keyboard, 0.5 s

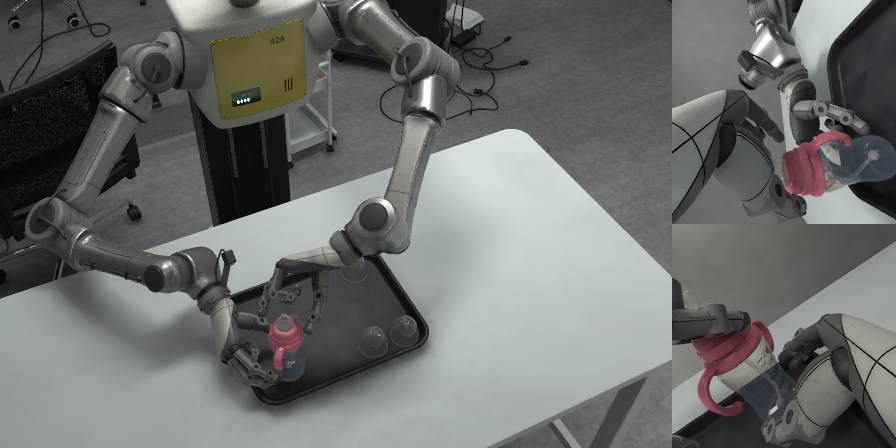R -115 1165 760, 87 44 -20, -22 0 -98, 70, tips 12 8 134, 25 94 136, 7 94 135, -11 43 71. L -95 1063 775, -31 64 -71, 93 5 -37, 47, tips 12 -8 134, 16 -94 136, 7 -47 80, -11 -43 71. Camera 1207, -1 73 68, 100 1 0

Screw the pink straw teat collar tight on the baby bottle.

R> a49 r23 w11 z6 L> d14 r42 w32 z3
